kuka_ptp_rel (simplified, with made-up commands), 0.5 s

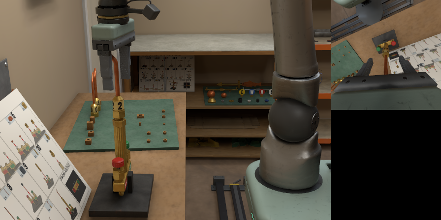R joints -53 4 -41 98 2 80 -152, 444 101 294, 0 0 -100, 28 96 0, 76. Torso joints 477. Base. Camera 291 985 549, 5 -94 -35, -100 -5 -2

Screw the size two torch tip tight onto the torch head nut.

PTP_REL {A1 -7.24, A2 0.40, A3 -7.85, A4 0.07, A5 0.76, A6 -0.05, A7 49.84}
